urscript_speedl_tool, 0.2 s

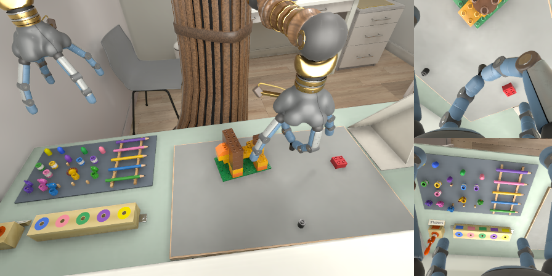R -437 326 567, 0 100 0, 83 0 -56, 195, tips 0 -110 179, 109 0 179, 0 109 179, -109 0 179. L 196 459 416, 0 100 0, -32 0 95, 2, tips 0 11 163, 117 0 177, 0 -11 163, -116 0 177. Base. Camera 595, -6 71 70, 100 9 0

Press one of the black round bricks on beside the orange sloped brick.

speedl(in_tool([0.000, 0.000, 0.000, 0.00, 0.00, 0.00]), a=5) # right
rq_move(0) # right
set_thumb([0.000, 0.000, 0.000]) # right
set_index([0.000, 0.000, 0.000]) # right
set_middle([0.000, 0.000, 0.000]) # right
set_ring([0.000, 0.000, 0.000]) # right
speedl(in_tool([0.188, 0.073, -0.075, 0.01, 0.03, -0.15]), a=5) # left
rq_move(255) # left
set_thumb([0.000, 0.000, 0.000]) # left
set_index([-0.007, 0.000, 0.003]) # left
set_middle([0.000, 0.000, 0.000]) # left
set_ring([0.000, 0.000, 0.000]) # left
set_base([0.000, 0.000, 0.00])
